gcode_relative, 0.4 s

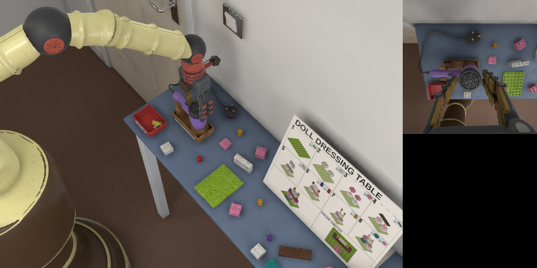R 565 -364 941, -1 -1 -100, -28 -96 1, 67. Base. Camera -242 -983 2392, 42 32 -85, 54 -84 -5

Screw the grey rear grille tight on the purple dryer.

G91 G1 X-0.4 Y0.2 Z0.3 A0.0 B0.0 C0.0 S72.4
